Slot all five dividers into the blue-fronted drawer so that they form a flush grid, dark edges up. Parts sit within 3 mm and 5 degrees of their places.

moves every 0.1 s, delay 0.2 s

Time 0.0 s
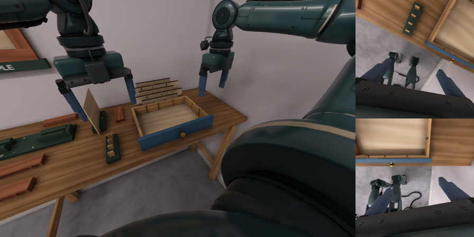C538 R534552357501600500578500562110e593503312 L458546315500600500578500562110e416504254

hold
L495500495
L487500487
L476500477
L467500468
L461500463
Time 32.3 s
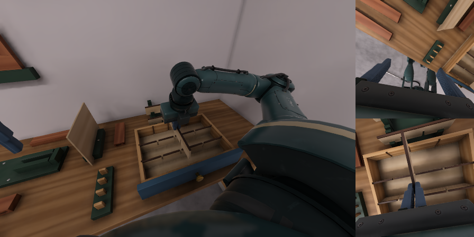C538 R499581335490596527594500535005e576543339 L416547275500600500578500562110e383511210

hold
hold
R499502502
R498505502500499501500
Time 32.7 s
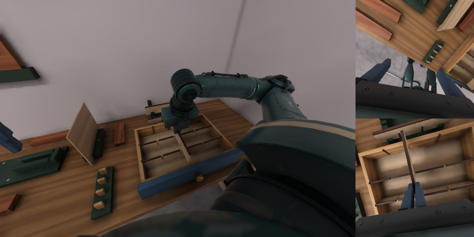C538 R499583334490596528594500534005e576543339 L416546275500600500578500562110e383510210

R499507501
R500507500
R500506500
R500507500
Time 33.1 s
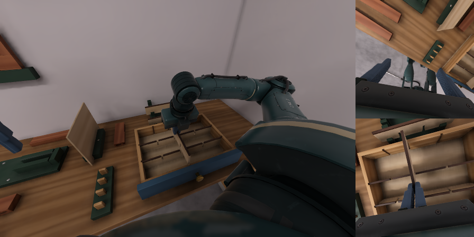C538 R499585334489596527594500535005e577544338 L416546275500600500578500562110e383510210

R500511500
R500515500
R500519500
R500521500
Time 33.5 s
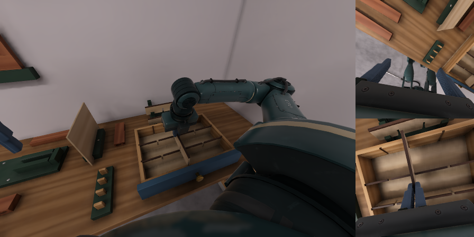C538 R499589334489596528594500535005e577545338 L416546275500600500578500562110e383510210

R500520500
R500516500
R500511500
R500507500
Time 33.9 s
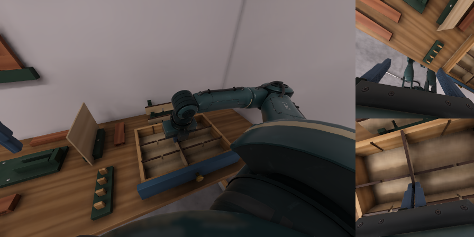C538 R499598334489596527594500535005e578549337 L416546275500600500578500562110e383510210

hold
R500501500
hold
hold
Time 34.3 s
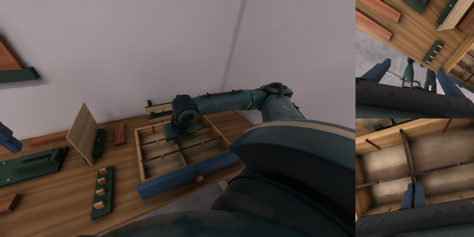C538 R499600334489596527594500535005e578549337 L416546275500600500578500562110e383510210

R500501500501500500511
hold
hold
R500500500500500500500
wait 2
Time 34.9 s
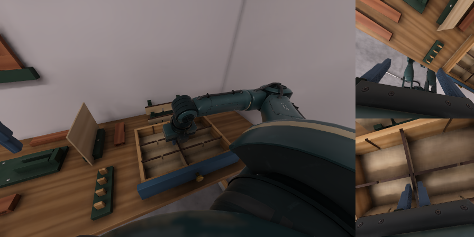C538 R499600334490596528594500535016e578549337 L416546275500600500578500562110e383510210

R500487501
R499475504500498500500
R495469516498490499500
R492471530497481498500
R489478539495469497500
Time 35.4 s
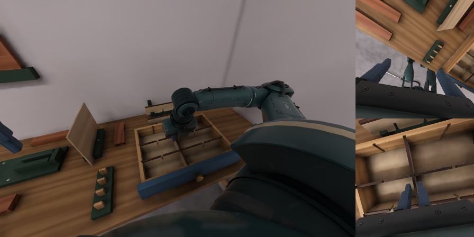C538 R499594336489596527593500538016e578548338 L416546275500600500578500562110e383510210

R488485543494460495500
R488489545494455494500e485496508
R489490546496452493500e474494512
R489490548497451492500
